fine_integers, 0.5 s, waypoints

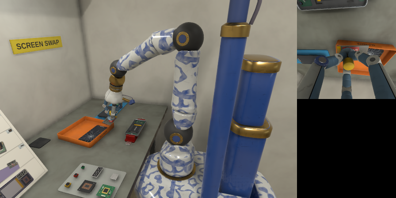R 399 -125 99, 27 -10 -96, 56 83 7, 6, tips 0 -8 146, 11 7 146, -10 7 146. Base. Camera 18 598 505, 24 -90 -38, -97 -25 -1
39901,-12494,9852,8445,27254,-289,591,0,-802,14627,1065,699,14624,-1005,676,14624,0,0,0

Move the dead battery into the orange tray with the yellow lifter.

51284,-9225,9850,9461,27864,-1058,0,0,478,13939,-936,-372,13336,1071,-309,13334,0,4,0
